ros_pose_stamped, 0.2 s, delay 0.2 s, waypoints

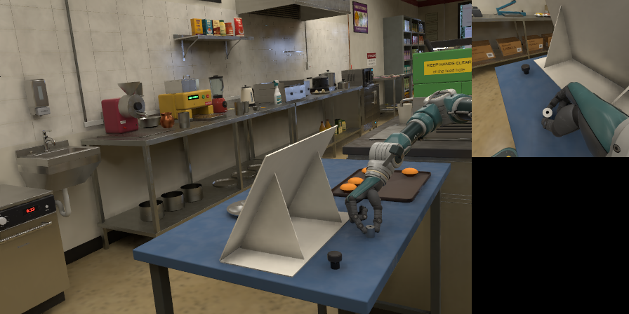R 378 11 24, -34 42 -84, 77 64 0, 8, tips 15 29 124, 16 60 125, 6 44 71, -10 40 63, -21 39 57. Base. Camera 63 1018 440, 56 -80 -20, -83 -55 -9
pose: {position: {x: 0.3779, y: 0.0108, z: 0.0241}, orientation: {x: -0.409, y: -0.868, z: -0.121, w: 0.254}}
gripper: {position: 0.0075}
thumb: {thumb_x: 0.0151, thumb_y: 0.0294, thumb_z: 0.1243}
index: {index_x: 0.0160, index_y: 0.0599, index_z: 0.1249}
middle: {middle_x: 0.0064, middle_y: 0.0439, middle_z: 0.0715}
ring: {ring_x: -0.0097, ring_y: 0.0403, ring_z: 0.0632}
little: {little_x: -0.0214, little_y: 0.0395, little_z: 0.0570}
base: {forward: 0.0000, left: 0.0000, turn_left: 0.000}

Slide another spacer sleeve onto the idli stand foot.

pose: {position: {x: 0.3777, y: 0.0103, z: 0.0569}, orientation: {x: -0.410, y: -0.868, z: -0.120, w: 0.254}}
gripper: {position: 0.0000}
thumb: {thumb_x: 0.0161, thumb_y: 0.0412, thumb_z: 0.1213}
index: {index_x: 0.0173, index_y: 0.0512, index_z: 0.1221}
middle: {middle_x: 0.0064, middle_y: 0.0439, middle_z: 0.0676}
ring: {ring_x: -0.0096, ring_y: 0.0403, ring_z: 0.0589}
little: {little_x: -0.0206, little_y: 0.0400, little_z: 0.0543}
base: {forward: 0.0002, left: -0.0005, turn_left: 0.001}
